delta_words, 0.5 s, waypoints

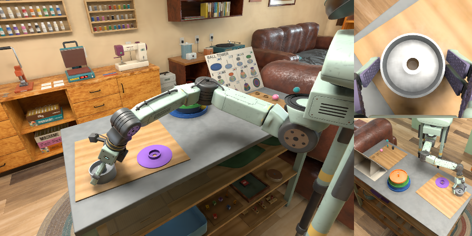R -298 490 524, -53 84 11, 19 0 98, 104. Base. Camera 521, -3 48 87, 100 6 0

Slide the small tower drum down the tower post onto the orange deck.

R right 0 tipaway 0 close 43 B500500500
